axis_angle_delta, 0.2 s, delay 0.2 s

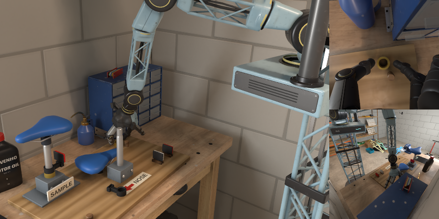R 735 305 53, 39 3 -92, 8 -100 0, 49, tips 0 -37 176, 30 125 157, 0 35 178, -30 125 157. Camera -490 1113 801, 69 -62 -38, -66 -75 3

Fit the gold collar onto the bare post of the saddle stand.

position: 0.0 0.0 -1.3; rotation: -0.07 -0.83 0.56 0.1; gripper: 4.3; thumb: 0.0 0.3 0.0; index: 0.0 0.0 -0.1; middle: 0.0 -0.3 0.0; ring: 0.0 0.0 -0.1
